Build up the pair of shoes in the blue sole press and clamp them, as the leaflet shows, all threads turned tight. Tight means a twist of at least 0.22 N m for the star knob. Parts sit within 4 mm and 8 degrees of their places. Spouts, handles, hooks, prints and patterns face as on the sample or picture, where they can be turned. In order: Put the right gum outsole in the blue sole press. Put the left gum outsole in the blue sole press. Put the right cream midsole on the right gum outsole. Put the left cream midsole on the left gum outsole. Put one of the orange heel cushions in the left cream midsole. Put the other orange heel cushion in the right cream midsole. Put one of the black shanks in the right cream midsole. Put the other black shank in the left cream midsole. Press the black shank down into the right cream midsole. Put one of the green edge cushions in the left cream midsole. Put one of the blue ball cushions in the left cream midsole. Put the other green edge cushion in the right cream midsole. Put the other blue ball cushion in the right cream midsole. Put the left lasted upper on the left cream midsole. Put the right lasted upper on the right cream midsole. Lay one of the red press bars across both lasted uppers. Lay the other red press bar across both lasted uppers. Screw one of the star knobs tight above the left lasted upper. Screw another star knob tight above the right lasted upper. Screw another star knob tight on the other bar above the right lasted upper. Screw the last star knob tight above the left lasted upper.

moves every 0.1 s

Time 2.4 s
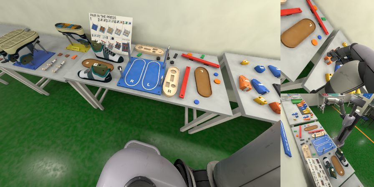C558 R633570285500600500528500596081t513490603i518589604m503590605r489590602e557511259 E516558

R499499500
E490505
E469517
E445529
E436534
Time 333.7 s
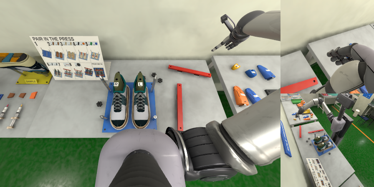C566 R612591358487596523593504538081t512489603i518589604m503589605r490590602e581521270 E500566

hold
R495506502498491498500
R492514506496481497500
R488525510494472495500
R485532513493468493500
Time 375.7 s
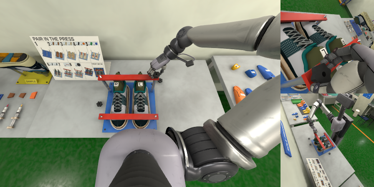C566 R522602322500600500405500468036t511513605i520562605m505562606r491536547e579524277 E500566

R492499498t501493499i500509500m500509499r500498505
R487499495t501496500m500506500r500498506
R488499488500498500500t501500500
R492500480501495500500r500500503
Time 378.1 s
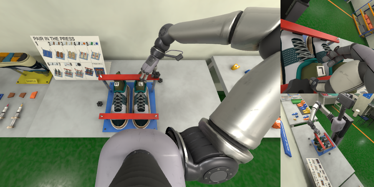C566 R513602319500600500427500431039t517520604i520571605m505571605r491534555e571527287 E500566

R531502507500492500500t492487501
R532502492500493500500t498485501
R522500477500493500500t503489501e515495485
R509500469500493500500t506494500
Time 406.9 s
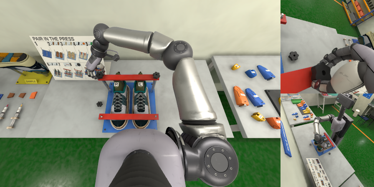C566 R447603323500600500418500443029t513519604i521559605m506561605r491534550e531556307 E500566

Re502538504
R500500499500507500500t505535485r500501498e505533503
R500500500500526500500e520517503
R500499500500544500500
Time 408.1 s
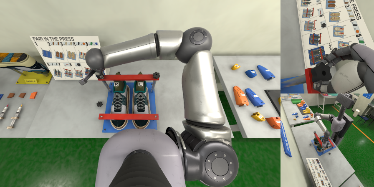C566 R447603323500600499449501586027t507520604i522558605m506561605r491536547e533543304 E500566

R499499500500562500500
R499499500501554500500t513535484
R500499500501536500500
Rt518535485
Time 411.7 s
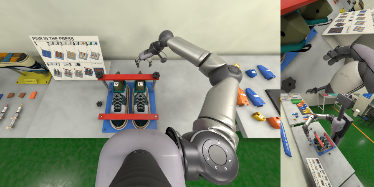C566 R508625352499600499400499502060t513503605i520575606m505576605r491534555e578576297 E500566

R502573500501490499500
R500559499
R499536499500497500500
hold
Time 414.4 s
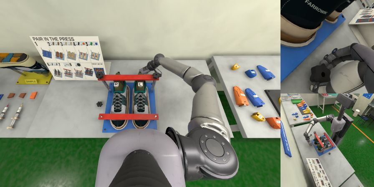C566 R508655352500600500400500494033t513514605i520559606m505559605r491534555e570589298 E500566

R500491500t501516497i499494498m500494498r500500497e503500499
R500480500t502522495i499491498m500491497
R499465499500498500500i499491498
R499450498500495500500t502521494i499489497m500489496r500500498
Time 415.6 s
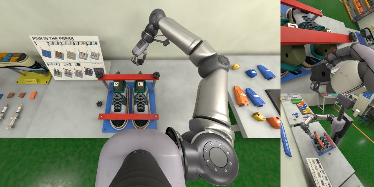C566 R500599342500600501419501441029t513516605i521558605m506558605r491536548e566566304 E500566

R464465453499464500500
R459472446500464500500
R454479440500465500500e466492508
R451485435500467500500e461495508
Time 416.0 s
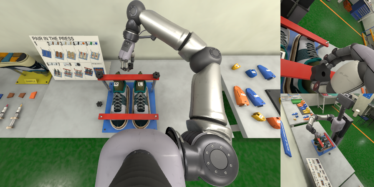C566 R486590324500600501451501413029t513516605i521558605m506558605r491536547e556561307 E500566

R449490433500470500500e459496506
R448495432499475500500e456496504
R448499431499481500500e454498502
R448504431499487500500e456500499
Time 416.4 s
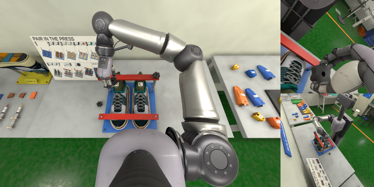C566 R468589301501600500478501403029t513516605i521558605m506558605r491536547e542560308 E500566

R449511432e456501497
R451519435e457503495
R457531442e463511495
R464542452e469519495
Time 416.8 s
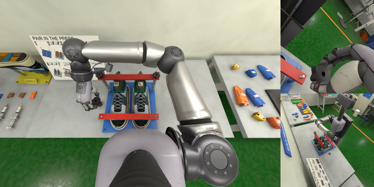C566 R452596280501600500482500402029t513516605i521558605m506558605r491536547e527561307 E500566

R475556467t503521495m499490497e477526497
R485565480e487530497
R493562491e495530498
R498551496
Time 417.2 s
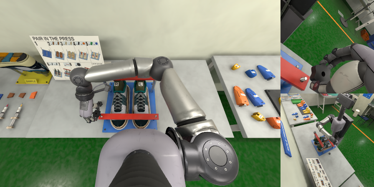C566 R446617273501600500481500402029t514516605i521558605m505558605r491536547e521570306 E500566

R500531499
hold
hold
R500500500
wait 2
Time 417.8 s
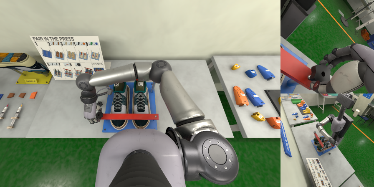C566 R446623273500600500481500402029t514516605i521558605m505558605r491536547e521574306 E500566

hold
hold
R500500500
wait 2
R501501499501500501500
R501502498501500502500
R501504498501500502500
R500505498
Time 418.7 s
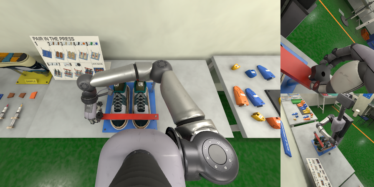C566 R447623273499600501481500402029t514516605i521558605m505558605r491536547e521575306 E500566

R500506499
R500506499
R500506500
R500505500
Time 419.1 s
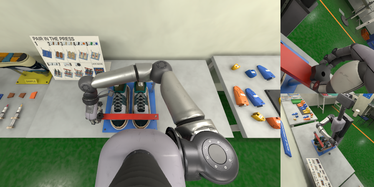C566 R447626273498600501481501402029t514516605i521558605m505558605r491536547e521576306 E500566

hold
hold
R500501500500519500500t502526493i498488497m499488496
R500502500500539500500t503536485i497482494m499483492e528494507
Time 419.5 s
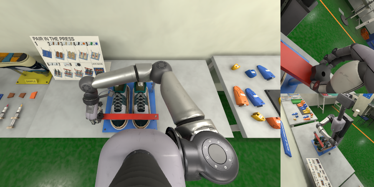C566 R446626273498600501478501403029t514516605i520558605m505558605r491536547e522575306 E500566

R500501500499554501500t503538484i497481494m499482492
R499501500499558501500t504538484i498480493m499481492
R499501501499554501500
R499501501499548501500
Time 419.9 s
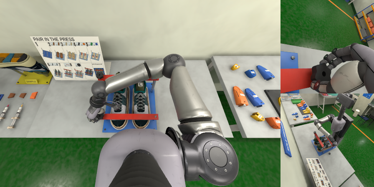C566 R446627273499600502424500435028t513517605i521558605m504558605r491536547e532568309 E500566

R499501501498540501500e500452495
R500501500498526501500
hold
hold
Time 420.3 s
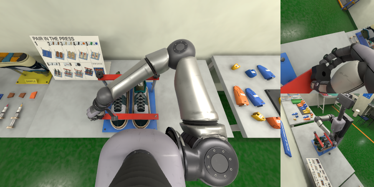C566 R446626274498600501406499466028t513517605i521558605m503558605r491536547e532554307 E500566

R500501500500502500500
hold
hold
R500501500500500500500
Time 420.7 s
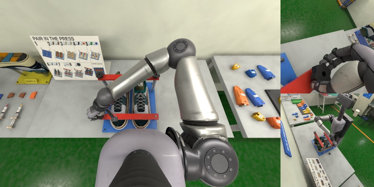C566 R446626273498600501406499467028t513517605i521558605m503558605r491536547e532554307 E500566

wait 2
Rt502528491i497485496m501486495
R500500500t500508499i499496499m500496499
Rt500499500i500501500m500501500
Rt500498500i501502500m499502500
Rt500497500i501503500m499503500
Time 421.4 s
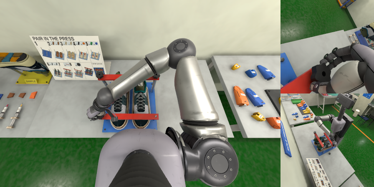C566 R446626274498600501406499467033t513515605i521561606m504560606r491536547e532554307 E500566

R499500499t500496500i500504500m499504500
R494499498500500499500t500490499i499511499m501511499r500499504
R489499494499500498500t500493500i499509500m502509500
R489500487499497498500t500496500r500499504
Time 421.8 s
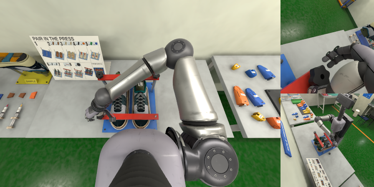C566 R444626273500600501406500467051t513506604i521570605m504570605r491535551e530554307 E500566

R493500480500495499500i499501500r500499504
R490500477500493500500t500503500r500499504
R483499479500493500500t501507500
R475499490500493500500t501509500
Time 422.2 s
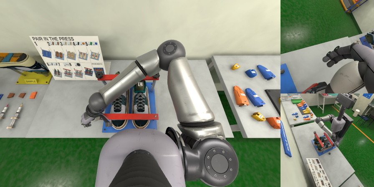C566 R440626266500600500408501460056t515502604i520570605m505571606r491534555e524554306 E500566

R474500504500492501500t500510500r500500501
R481500518500492501500t497510500
R494501527500492500500t494506500
R510501527500493500500t492500500
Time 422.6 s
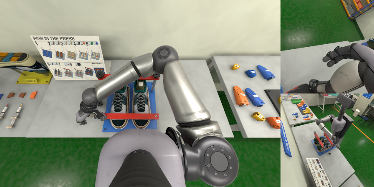C566 R435626271500600500412500452040t515518604i520570605m505571606r491534555e521559306 E500566

R522501520500492500500t493495500
R530501506500492500500t496490500e528507507
R530501490500492500500t500487501e523502505
R521501477500493500500t503488501e510500502
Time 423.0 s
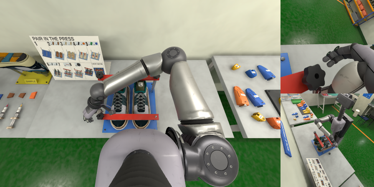C566 R444626272500600500417500445050t505508604i520570605m505571606r491534555e529562307 E500566

R509501469500493500500t507493501
R493500471500493500500t509498501
R481500477500492500500t508503501
R474500491500492500500t505507500
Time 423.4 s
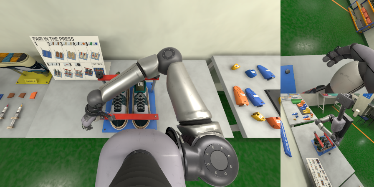C566 R441627264500600500422500438059t516499604i520570605m505571606r491534555e525562307 E500566

R474500505500492500500t501509500
R482500519500493500500t497510500
R493500528500493500500t492506500
R509501528500492500500t490500500
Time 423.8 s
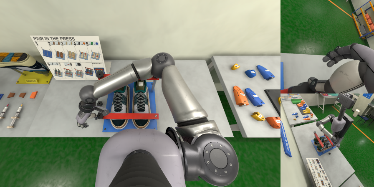C566 R436626269500600500427500432039t519519603i520570605m505571606r491534555e521566307 E500566

R523502522500492500500t490492501e524511506
R531503507500492500500t493486501e525507506
R532502492500492500500t499484501e523503505
R523501477500492500500t505488501e509499502
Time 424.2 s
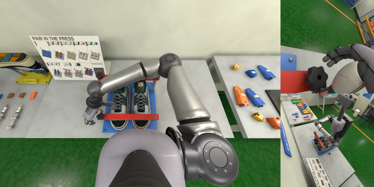C566 R445627270500600500434500425053t504505603i520570605m505571606r491534555e528568307 E500566

R510500470500492500500t508494501e497498500
R494500471500493500500t508499501e483501496
R481500478500493500500t507504501e474504494
R475500492500493500500t504508501e473508493
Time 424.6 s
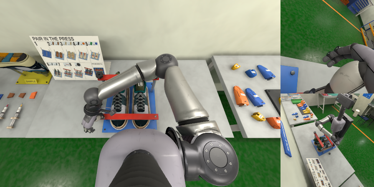C566 R443626262500600500440500420060t518498604i520570605m505571606r491534555e524568307 E500566

R474500506500492500500t499510500e477512493
R482500520500492500500t495510500
R492501528500492501500t492505500
R508503529500492500500t490497500
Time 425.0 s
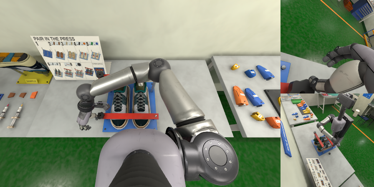C566 R438627268500600500447500415037t519521603i520570605m505571606r491534555e519572307 E500566

R522503523500492500500t489489501
R532503510500492500500t492483501
R534502494500492500500t499480501
R524501479500493500500t505486500e512500503
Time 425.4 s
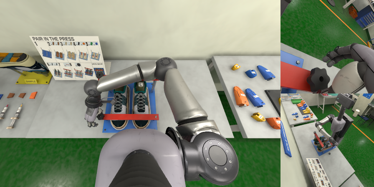C566 R447627269500600500456500410055t504504603i520570605m505571606r491534555e525572307 E500566

R510500470500493500500t508494501e496501499
R493500472500493500500t508500501e484503496
R481500478500492500500t507504501e475503493
R475500492500492500500t502508501e472507491
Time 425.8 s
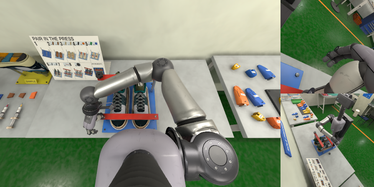C566 R445627262500600500463500407060t521498604i520570605m505571606r491534555e521572306 E500566

R474500506500492500500t496510500
R481501520500492500500t490509500
R491502529500492500500t487502500
R508503530500492500500t487493500
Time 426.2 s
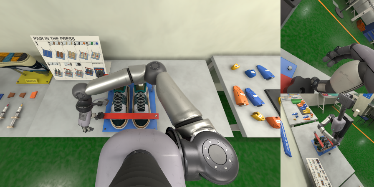C566 R440627267500600500471500404037t514521603i520570605m505571606r491534555e516574305 E500566

R522503525500492500500t490487501
R532502510500493500500t497484501
R533501496500494500500t503487501e524502507
R526501492500499500500t507493501
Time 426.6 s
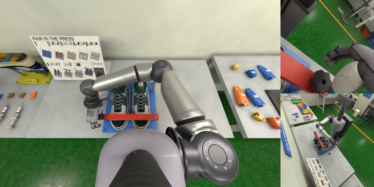C566 R449627269500600500479500402056t505502603i520570605m505571606r491534555e521574306 E500566

R516501496500503500500t508499501
R504500506500505500500t506503501
R495500512t503505500
R487499514t501505500
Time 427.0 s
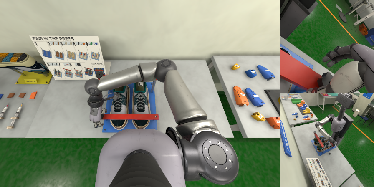C566 R450628271500600500475500403053t512505604i520570605m505571606r491534555e526575307 E500566

R484499510t500504500
R488499506
hold
R498499500
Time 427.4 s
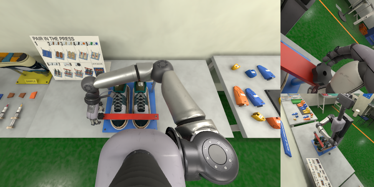C566 R447627274500600500475500403051t512507605i520570605m505571606r491534555e522575306 E500566

hold
hold
R500500500500485500500
R500500500500473500500
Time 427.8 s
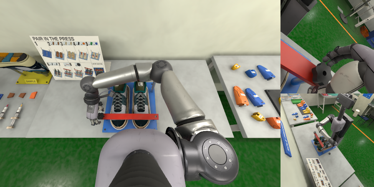C566 R447627274500600500483500402051t512507605i520570605m505571606r491534555e521575306 E500566

R500500500500474500500
R499499499500485500500
hold
hold
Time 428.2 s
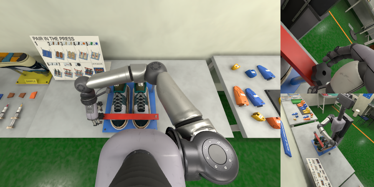C566 R447627274500600500501500400051t512508605i520570605m505571606r491534555e516575304 E500566

hold
Rt500504500i500496500m500495500
Rt500505500i500495500
Ri500495500m500494499
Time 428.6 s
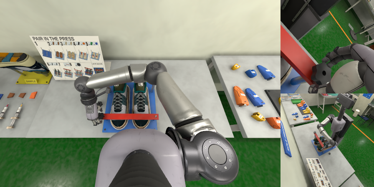C566 R447627274500600500501500400043t512511605i520567605m505567606r491534555e516575304 E500566

Rt500504500i500495500m500494499
Rt500504500i500495500m500495500
Rt500504500i500495500m500495500
Rt500504500i500495500m500495500
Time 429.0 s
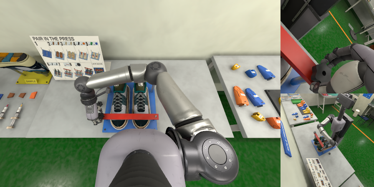C566 R447627274500600500501500400034t512515605i520562605m505561605r491534555e516575304 E500566

Rt500504500i501500500m500501500
Rt500502500i500501500m500501500
Rt501513497i499493499m500493498r500500499
Rt502526492i498485496m500485495r500500497
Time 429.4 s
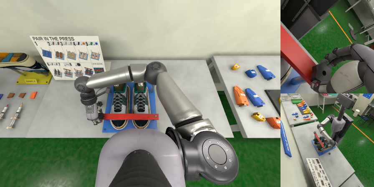C566 R447627274500600500501500400030t513518604i520561605m505561605r491534555e516575304 E500566

Rt504535486i498479494m499480492
R500500500500503500500t504534486m499481492e504503501
R500500500500519500500t504535485i498480494m499480492r500500498e515503505
R500500500500538500500r500500498
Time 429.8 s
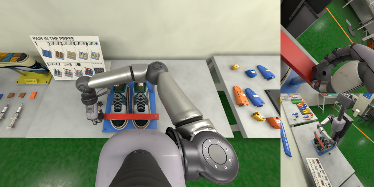C566 R447627274500600501483501401028t513519604i520560605m504560605r491534551e520575306 E500566

R500500500500552500500r500500498
R500500500500557500500e539482510
R500500500500559500500r500500498
R499500500500559501500
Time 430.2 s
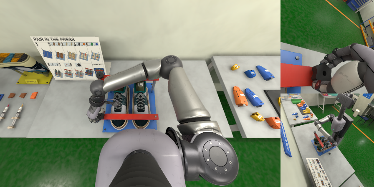C566 R447629274501600501431501428028t511519604i520559605m504560605r491534550e530571308 E500566

R500500500500553501500
R501500500500547501500r500501498e502454495
R501500500499543500500e500479496
R501501500500545500500
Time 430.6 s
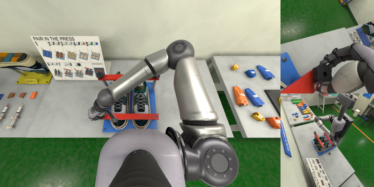C566 R447627273501600500403501475028t508519604i520558605m505561605r491535548e532555308 E500566

R500500501500550500500t510535485r500501499e497521503
R500500502501555501500
R500500502501557501500
R500499502501543501500t514535485m499477491r500501500
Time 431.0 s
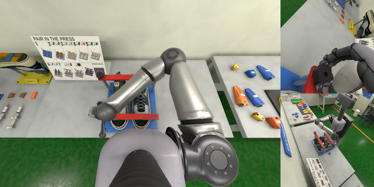C566 R446628273500600500408500540027t502520603i521556605m506562606r491536547e527564308 E500566

R501499503501525501500t517535485m499477490
hold
Rt522536484i497485494m497476489
hold
Rt517531489i497487496m495479492
Rt508512498i499495499m497492498
R502499502t500499500i500501500m500501500
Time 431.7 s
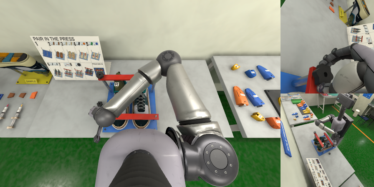C566 R446628273499600500411499546027t502520603i521556605m509562606r491536547e526565308 E500566

Rt500498500i500502500m501502500
Rt500497500i500503500m501502500
R501499501t500496500i500503500m500502500
Rt504489500i500510500m499509499r500499503
